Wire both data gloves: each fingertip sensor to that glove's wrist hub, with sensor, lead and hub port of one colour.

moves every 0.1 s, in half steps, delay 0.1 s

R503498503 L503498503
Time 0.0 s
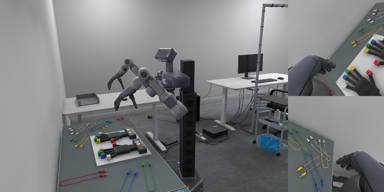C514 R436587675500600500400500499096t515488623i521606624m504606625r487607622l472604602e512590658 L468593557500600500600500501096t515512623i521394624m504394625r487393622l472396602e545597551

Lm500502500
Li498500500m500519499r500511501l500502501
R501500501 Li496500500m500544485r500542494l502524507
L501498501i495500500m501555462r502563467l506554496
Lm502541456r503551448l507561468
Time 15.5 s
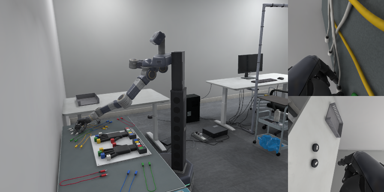C514 R507591846503577564400500505072t515488623i515606624m506543574r490540566l479539560e468548778 L358667639477555420597503474007t513469624i515436627m506456574r490460566l478461559e456605636

Lt502495500i502511499
Lt502494500i502512499
Lt502494500i502512498
Lt502494500
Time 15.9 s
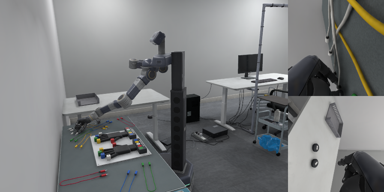C514 R507591846503577564400500505072t515488623i515606624m506543574r490540566l479539560e468548778 L358667640477555420597504475001t513464625i515439628m506456574r490460566l478461559e456605636

L506512497t502495498i502513497
Lt503489496i503518495m500500498r500500498l501500498
Lt503483493i504524492m500500497r500500497
Lt503483493i504525491m500500497l501500497
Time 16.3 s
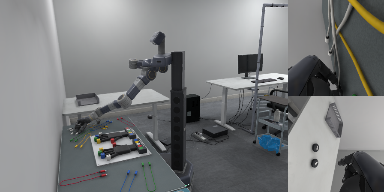C514 R507591846503577564400500505072t515488623i515606624m506543574r490540566l479539560e468548778 L358667640477555420597504474000t514462625i515441627m506456573r490460565l479461558e456605636

Lt503484494m500500497r500500497
Li504525491m500500497r500500497l500500498
L510510502m500500497r500500497l500500498
L511494503m500500497r500500497l500500498
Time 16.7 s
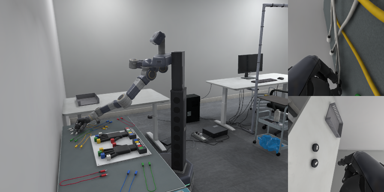C514 R507591846503577564400500505072t515488623i515606624m506543574r490540566l479539560e468548778 L358666639476555420597504475000t513459623i517442627m506456569r490460561l479461556e456605636

L507462507500502497500m500500497l500499498e501484480
L505430517499506499500t504488496i502516494m500500497r500499497l500499498e496474474
L507412529497508500500t503493498i501510497m500500497l500499498e496472474
L508404539496510501500t503494498i501507497m500499498e494470478
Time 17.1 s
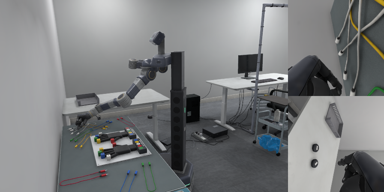C514 R506591846503577564400500505072t515488623i515606624m506543574r490540566l479539560e468548778 L359657642475555420596503472000t512459623i517451625m506456565r491459558l479460553e457602632

L506400540493510501500t504491498i502509497m500499498r499499499l500499499e490468482
L505400539493512501500t504489497i502511496l500499499e487466485
L506400540494512500500t504488496i502512495r499499499e487462485
L508398536496512501500t505486495i502514494r500498499e484458488
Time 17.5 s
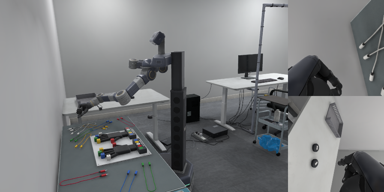C514 R507591846504577564400500505072t515488623i515606624m506543574r490540566l479539560e468548778 L360635651467551421593502463000t512459624i518451625m506455563r490458557l478458551e455595627

L508396533494512503500t505487496i502512495e485456486
L505396530494514503500t504495499i501504499m500499498r500499498l500499498e484456491
L504396529494514503500t504498499i501502499m500500501r500500501l501500500e485454492
L506396524494512503500t503498499i500502499m500501503r500501502l501501502e485448492
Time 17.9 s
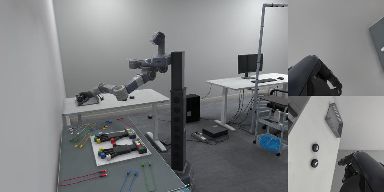C514 R507591846503577564400500505072t515488623i515606624m506543574r490540566l479539560e468548778 L360612658459548423589502454000t512459624i518450625m506455562r490457555l478458550e452586624

L507394523494512503500m500501504r500501504l501502503
R503500500 L506394522496512501500m500501503r500501503l500501503
L506394519496512501500t502498499i501502499m500500502
L505394514494512503500m500500502r500500501e490442498
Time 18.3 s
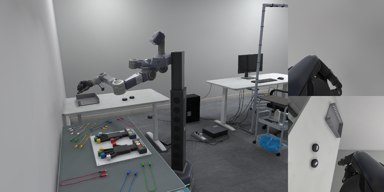C514 R507591846503577564400500505072t515488623i515606624m506543574r490540566l479539560e468548778 L361589663451544425584501445000t512460623i517450625m506456566r490458559l478460554e450575622

L505392514494512503500r500500501e492438500
L505392512497510503500l501500501e493440501
L505392509497510503500
L505392509497512503500
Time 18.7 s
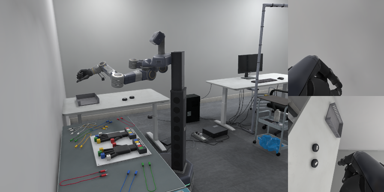C514 R507591846504577564400500505072t515488623i515606624m506543574r490540566l479539560e468548778 L361565666444541428579500438000t512460623i518449625m506456568r490458560l479460555e448561621

L505392509496512504500
L504392504496510504500
L504390504497510503500e486474520
L504390504497510503500e471496537
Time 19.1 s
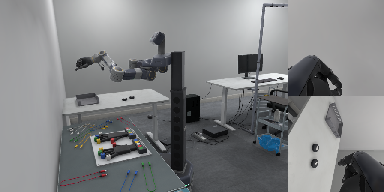C514 R507591846503577564400500505072t515488623i515606624m506543574r490540566l479539560e468549778 L361541668437538432573500432000t512460623i518449625m506456568r490458560l479459555e448550623

L504396502497508503500e466504543
L506402500498508504500e466500549
L506416500498506504500e470494548
L504434499497504503500e478486541
